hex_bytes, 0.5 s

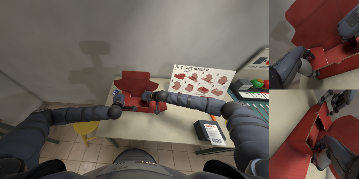R 103 628 423, 19 87 45, -96 8 25, 0, tips 15 36 106, 20 50 106, 6 45 59, -10 43 56, -22 42 51. L -84 579 364, 3 96 29, 4 29 -96, 35, tips 9 -11 126, 15 -79 128, 6 -43 69, -10 -40 61, -21 -40 55. Base. Head 0 50. Camera 1443, 0 76 65, 100 0 0

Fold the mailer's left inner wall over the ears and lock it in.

808800808800800800FFF8008008008008008008008008008008008008008008008397FC8454FE6B78B27107EC9A18027EC6627F880080083B80280281F7FD80B827800800800800800
